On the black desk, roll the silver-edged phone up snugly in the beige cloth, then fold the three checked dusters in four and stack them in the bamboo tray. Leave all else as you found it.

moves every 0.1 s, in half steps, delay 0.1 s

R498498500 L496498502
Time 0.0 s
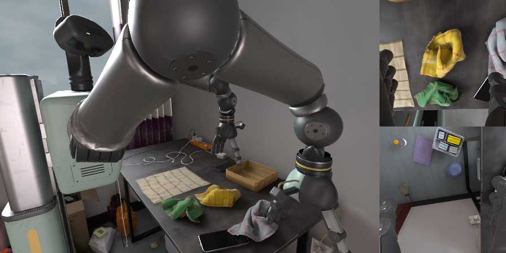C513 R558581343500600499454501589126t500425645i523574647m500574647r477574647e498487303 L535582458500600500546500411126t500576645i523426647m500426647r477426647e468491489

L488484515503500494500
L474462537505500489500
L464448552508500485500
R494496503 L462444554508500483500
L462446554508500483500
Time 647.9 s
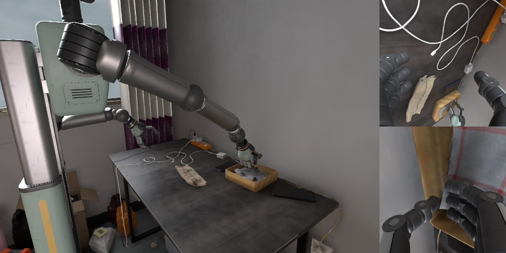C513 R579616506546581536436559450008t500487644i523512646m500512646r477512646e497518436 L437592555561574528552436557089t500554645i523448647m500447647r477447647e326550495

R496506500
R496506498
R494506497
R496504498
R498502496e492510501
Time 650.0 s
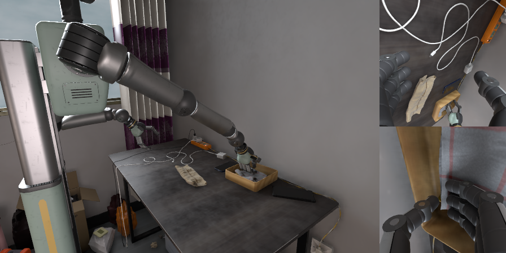C513 R579618506547581536436559451011t500485645i523513647m500514647r477514647e495520439 L437592556561574528552436557089t500554645i523448647m500447647r477447647e326550496

R498460500500498500500t500492500i500508500m500508500r500508500e546458465
R496458496t500490500i500510500m500509500r500509500e540462462
R499454492t500488500i500511500m500510500r500510500e536460464
R497452488t500488500i500511500m500511500r500511500e534454466
R496450481t500487500i500512500m500511500r500511500
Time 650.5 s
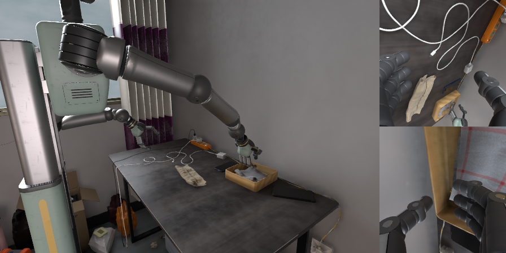C513 R579607505546581536436559450036t500473645i523526647m500526647r477526647e507507428 L437592555561574528552436557089t500554645i523448647m500447647r477447647e326550495

R495448475t500487500i500512500m500512500r500512500
R495450469498500502500t500487500i500512500m500512500r500512500
R494456463495500506500t500489500i500510500m500510500r500510500
R491460459495500507500t500493499r500506499
R491464457495500507500r500503499
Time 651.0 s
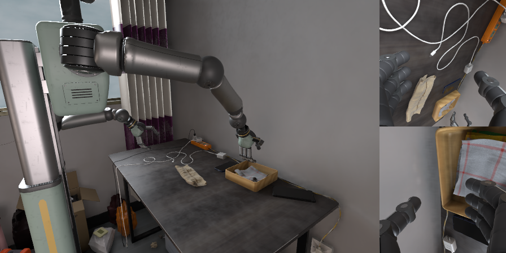C513 R577595497544583534434556449067t500457645i523541647m500542647r477542647e514494416 L437592555561574528552436557089t500554645i523448647m500447647r477447647e326550495

R491468455495500507500
R489470452495500507500t500499500
R490470451495500507500
R491468455495500506500
R491466455495500506500
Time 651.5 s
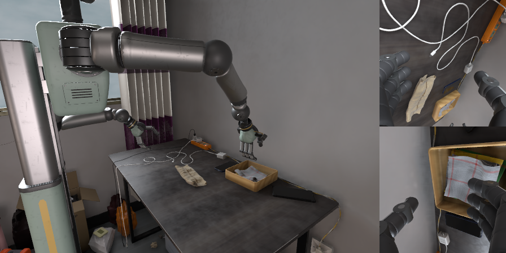C513 R575587484539587530431549447069t500456645i523542647m500543647r477543646e518485404 L437592555561574528552436557089t500554645i523448647m500447647r477447647e326550495

R491464455
R491464457
R490468461
R492470465
R493474469
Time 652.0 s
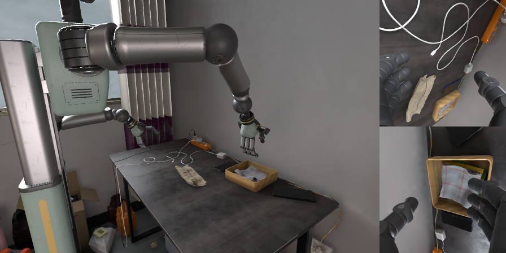C513 R573578473538588529430548446069t500455645i523542647m500543647r477543646e518478392 L437592555561574528552436556089t500554645i523448647m500447647r477447647e326550495

R495478473e498480478
R494480479
R496482483
R496488485
R497490490
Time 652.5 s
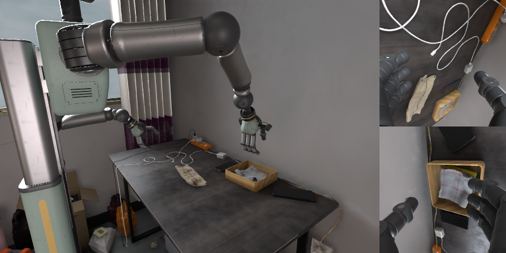C513 R572573468537588529430547446069t500455645i523542647m500543647r477543646e518474386 L437592555561574528552436556089t500554645i523448647m500447647r477447647e326550495

R497494494
R498496498
hold
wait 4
R498500500
hold
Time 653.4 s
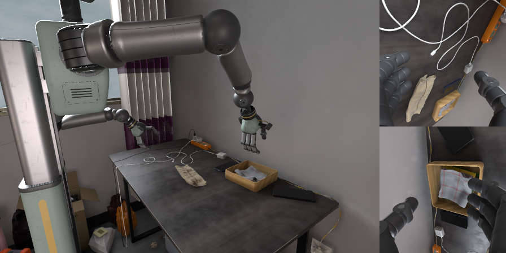C513 R572573467537588529430547446069t500455645i523542647m500543647r477543646e518474386 L437592555561574528552436556089t500554645i523448647m500447647r477447647e326550495

hold
hold
R493496493t500497500i500504500m500503500r500503500
R487492488t500493500i500507500m500507500r500507500
R480490482498500502500t500490500i500510500m500510500r500510500
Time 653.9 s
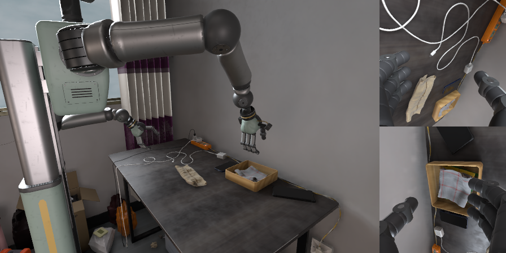C513 R570572466537588529430547446077t500452645i523547647m500547647r477547647e518474384 L437592555561574528552436556089t500554645i523448647m500447647r477447647e326550495

R475488475
R469484468498502502500
R462482463498502504500
R454482459498502504500
R451482456498504504500
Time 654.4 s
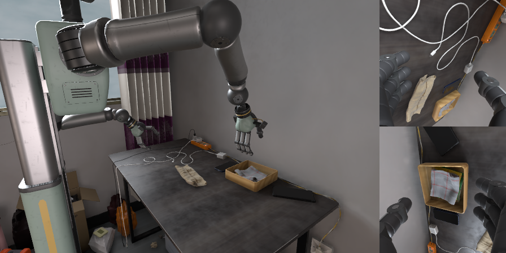C513 R562569457535590527428544446089t500446645i523553647m500553647r477553646e516471374 L437592555561574528552436556089t500554645i523448647m500447647r477447647e326550495

R443484455498504504500e487486458
R436486457496502504500e485484458
R432488458495502506500e486488464
R432492462497504506500e486494464
R430494464498502504500e486496466
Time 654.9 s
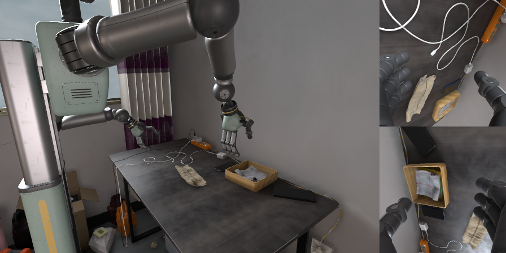C513 R545565445533592523425540447089t500446645i523553647m500553647r477553646e512468362 L437592555561574528552436557089t500554645i523448647m500447647r477447647e326550496

R428494464498502504500
R431496466498502504500
R435496467496502504500
R441496469496502504500
R449498474498502504500
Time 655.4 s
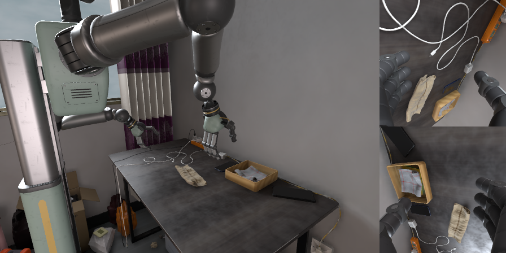C513 R527565436530593520423537448089t500446645i523553647m500553647r477553646e508468354 L437592555561574528552436556089t500554645i523448647m500447647r477447647e326550496

R456500479
R464498484498502504500e496494496
R473498487e498492500
R481498492
R489498495
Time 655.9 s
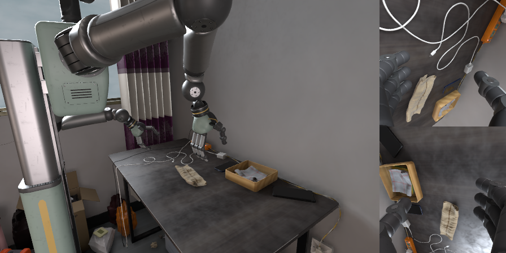C513 R518565432529594519422534448089t500446645i523553647m500553647r477553646e507467352 L437592555561574528552436556089t500554645i523448647m500447647r477447647e326550496

hold
hold
hold
hold
hold
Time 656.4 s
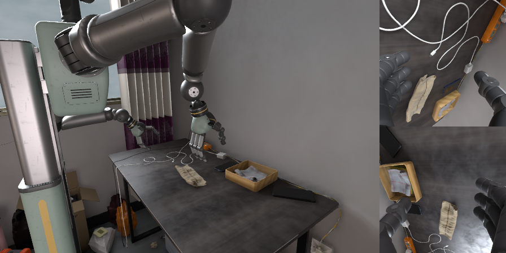C513 R518564432529594519422534448089t500446645i523553647m500553647r477553646e506467352 L437592555561574528552436556089t500554645i523448647m500447647r477447647e326550496

hold
hold
hold
hold
hold
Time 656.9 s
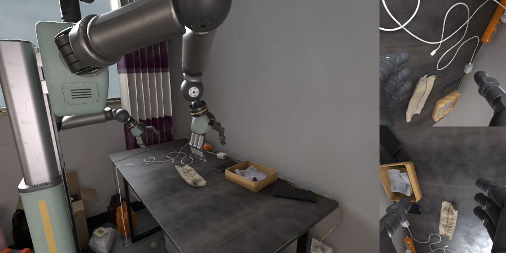C513 R518564432528594519422534448089t500446645i523553647m500553647r477553646e506467352 L437592555561574528552436556089t500554645i523448647m500447647r477447647e326550496

done
